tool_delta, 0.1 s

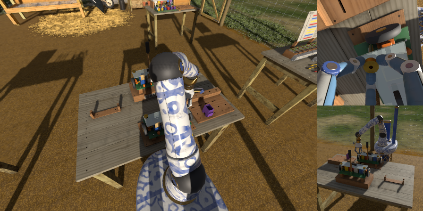R 167 623 535, 0 100 1, -50 0 -87, 22, tips 0 -18 146, 20 9 146, -14 10 145. Base. Camera 785, 0 77 64, 100 0 0

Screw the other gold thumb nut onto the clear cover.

R499500501499500500502t500500500i500501500m499500500 B500500500
